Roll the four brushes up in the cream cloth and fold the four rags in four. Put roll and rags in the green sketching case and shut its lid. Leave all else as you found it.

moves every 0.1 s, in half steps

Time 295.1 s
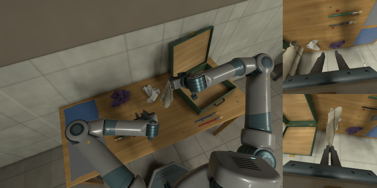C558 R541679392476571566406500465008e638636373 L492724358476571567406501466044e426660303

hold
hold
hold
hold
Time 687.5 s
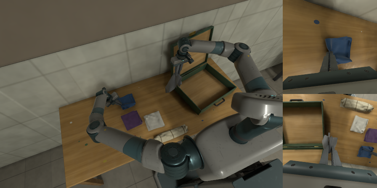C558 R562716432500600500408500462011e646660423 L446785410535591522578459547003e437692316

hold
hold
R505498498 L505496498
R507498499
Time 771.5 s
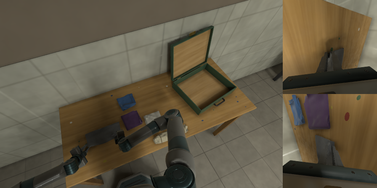C558 R445784340466582546515553417017e544715341 L388784319496582558457447573017e325704233

R508506477460496485500 L511506476459504487500
R510504474464496487500 L512504474464502487500
R511500472469498490500 L513500473468502487500
R513494468475498491500 L512494470474502490500
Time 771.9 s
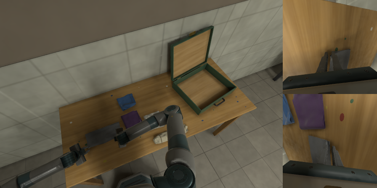C558 R446785336472592528520534408017e544709345 L390785315503592540455466582017e323698238

R514482471477498492504 L509482471477502492504
R514466478477498492500 L505466475477502492500
R513448489475498491511 L499448481475502491507
R514432499474498490500 L491432491473502492500
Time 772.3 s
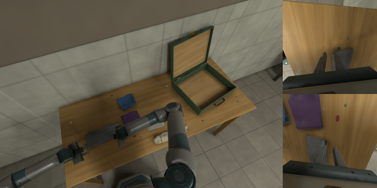C558 R448780333476596516522521405028e544704348 L390780311508596528454479586028e322692240

R516424504472496489505 L485424494471504491505
R516426509475498491500 L486426497475504491500
R514440508479498493500e507448520 L489438496480502491500
R508462502e502466513 L495462497
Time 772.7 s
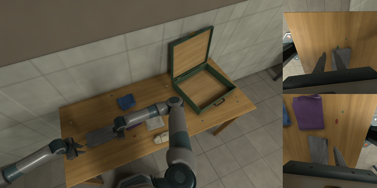C558 R450769334481598502524507403033e545694352 L387769310514598514455493589033e320683243

L498480499
hold
R503498499
hold
hold
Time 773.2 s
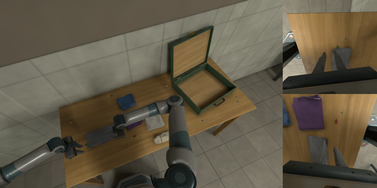C558 R451767334481598500524505403033e546692352 L387767311514598513455495589033e319682243

hold
hold
R503500499
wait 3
R496498495498508499500 L498496504499508502500
R489496492499516497500 L494496511497518501500
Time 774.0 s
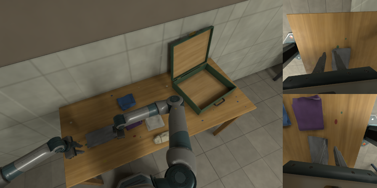C558 R450768334482598500522504403033e546692352 L387767311514598512457495590033e319682243

R479494488497526496500 L491494520496528500500e507484529
R472492485498534495500 L488492526493536501500
R468492483497538494500 L485490531493540501500
R468490480497540494503 L484490530493544501500
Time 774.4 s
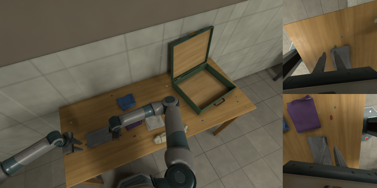C558 R446767332485599502504503400034e539694352 L385766315516599505476499597033e320679248

R468490480497540494500 L484490530496544500500
R468490480497540494500 L484490530496544500500
R468490480497540494500 L485490531495544502500
R468490480497540494500 L484488533495544502503
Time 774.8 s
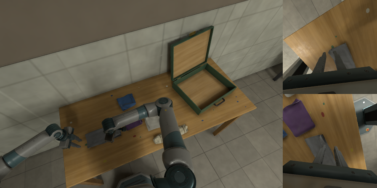C558 R440765329490599503481501402036e529697352 L381765321516599498501502600034e322677254

R468490480496542495500 L484490533493542501500
R467492482496542495500 L485490531495542502500
R462494482497540496500 L489494528496544500500
R456498485497538496500 L495496527499544502500
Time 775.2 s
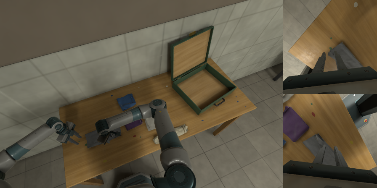C558 R434764326493600503458500409036e520699350 L379764326515598491526505596036e326676260

R450500486499536497500 L501500528500544500500e524496543
R447504489499536497500e437508486 L503502527502544501500
R447504489500534500500 L506504526503544499500
R446504491500534500503 L506504526503544499500
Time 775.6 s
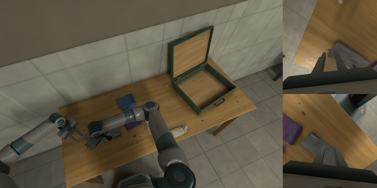C558 R425765324495600503440500420036e510701348 L379765330513598488550504587036e329676267

R445504488500534500500 L506504526503544499500
R445504488498536499500 L506504526503544499500
R445506488498536499500 L507506524503544499500
R444506490498536499500 L507506524503544499500
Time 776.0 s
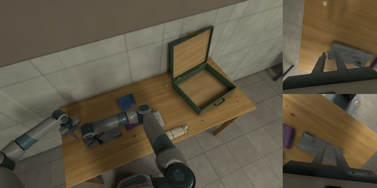C558 R415766322497600503425500434039e500703344 L380766335510599486570503571036e333677272

R444504490500536500500 L506504526503544499500
R444504490500534500500 L506504526503542499500
R444506490500534500500 L506506526503542499500
R441512491501534498500 L510512524503540499500
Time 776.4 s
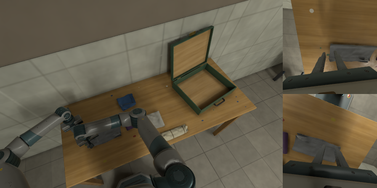C558 R406768321499600503414500450039e490705339 L380767340507599485585501552036e336677276

R434526496499530497500 L511526517504536497500e523512524
R429540500500526496500 L517540511505528496500
R432544504500520496500 L515544506503520495500
R443540503502514496500 L515540501503514495500
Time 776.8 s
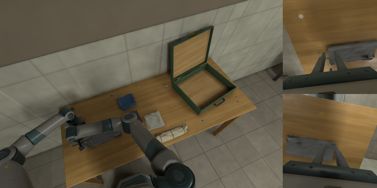C558 R394774321502600502407503463039e478706332 L382774342508599486593498538036e339680279

R464526503501508498500 L511526501
L507512499
hold
hold
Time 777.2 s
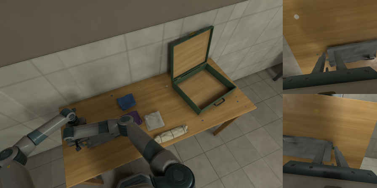C558 R391777321503600502406504465039e473706328 L383776342508599486593497536036e340682280

hold
hold
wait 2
R504496497
hold
